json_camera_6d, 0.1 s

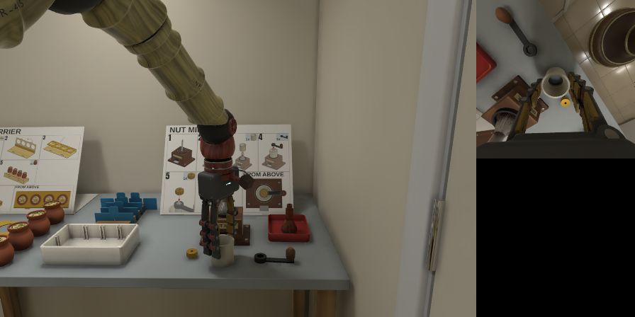R -39 198 822, 3 97 25, -60 22 -77, 56. Camera 444, -2 -97 -25
{"arm": {"position": [-0.039, 0.198, 0.822], "rotation": [0.800, 0.130, -0.586, -0.600, 0.216, -0.771], "gripper": 0.056}}

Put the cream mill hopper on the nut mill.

{"arm": {"position": [-0.039, 0.195, 0.821], "rotation": [0.800, 0.131, -0.586, -0.600, 0.215, -0.771], "gripper": 0.047}}
